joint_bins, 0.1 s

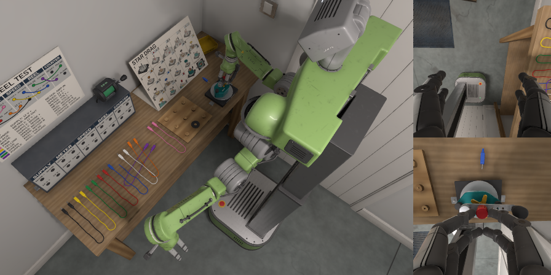R joints 3 -33 82 56 132 132 -142, 445 -218 130, 0 0 -100, 0 -100 0, 20, tips 19 -18 146, 18 18 147, -18 8 143, -18 -7 143. L joints 80 -28 85 57 117 152 -143, 150 567 190, 1 -1 -100, 100 0 1, 126, tips 18 74 147, 18 -74 147, -18 -74 147, -18 74 147. Torso joints 794. Base. Camera -26 639 1309, 26 -39 -88, -79 -62 4

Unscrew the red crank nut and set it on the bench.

126 132 120 134 124 133 168 48 128 127 128 128 130 128 128 130 128 128 125 128 128 128 128 128 128 128 128 255 128 128 128 128 128 128 128 128 128 128 128 128 128 128 128 128
